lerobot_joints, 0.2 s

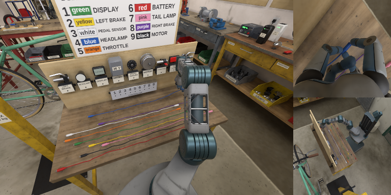R joints 67 -39 39 75 19 54 144, 545 -463 59, 8 -27 -96, -98 14 -12, 3, tips 0 -10 157, 45 0 157, 0 12 156, 23 0 98. Torso joints 495. Base. Head -27 43. Camera 13 125 672, 64 -33 -69, -46 -89 0
{"j1.pos": 66.9, "j2.pos": -38.8, "j3.pos": 38.7, "j4.pos": 74.6, "j5.pos": 19.4, "j6.pos": 53.7, "j7.pos": 144.1, "grip.pos": 2, "thumb_x.pos": 0.0, "thumb_y.pos": -10.0, "thumb_z.pos": 156.9, "index_x.pos": 45.5, "index_y.pos": 0.0, "index_z.pos": 157.4, "middle_x.pos": 0.0, "middle_y.pos": 12.0, "middle_z.pos": 156.3, "ring_x.pos": 23.5, "ring_y.pos": 0.0, "ring_z.pos": 98.2, "t1.pos": 494.8, "forward.pos": 0.0, "left.pos": 0.0, "turn_left.pos": 0.0, "pan.pos": -27.5, "tilt.pos": 43.4}

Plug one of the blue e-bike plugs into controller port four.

{"j1.pos": 66.8, "j2.pos": -38.7, "j3.pos": 38.7, "j4.pos": 74.5, "j5.pos": 19.4, "j6.pos": 53.8, "j7.pos": 144.0, "grip.pos": 0, "thumb_x.pos": 0.0, "thumb_y.pos": -8.4, "thumb_z.pos": 156.1, "index_x.pos": 34.5, "index_y.pos": 0.0, "index_z.pos": 157.4, "middle_x.pos": 0.0, "middle_y.pos": 10.5, "middle_z.pos": 155.6, "ring_x.pos": 23.4, "ring_y.pos": 0.0, "ring_z.pos": 98.1, "t1.pos": 494.8, "forward.pos": 0.0, "left.pos": 0.0, "turn_left.pos": 0.0, "pan.pos": -27.3, "tilt.pos": 43.4}
